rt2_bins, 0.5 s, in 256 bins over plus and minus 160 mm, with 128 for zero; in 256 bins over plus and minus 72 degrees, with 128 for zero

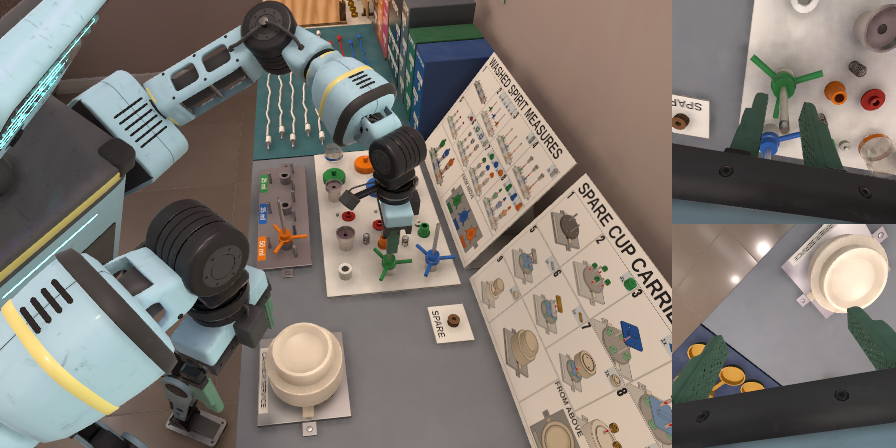R 497 -22 237, 0 0 -100, 0 100 0, 110. L 564 358 96, -1 0 -100, -49 87 1, 30. Base. Camera 737 -219 755, -31 63 -71, 91 41 -4

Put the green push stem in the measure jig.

0 128 128 128 128 128 128 0 128 128 124 128 128 128 185 128 128 128
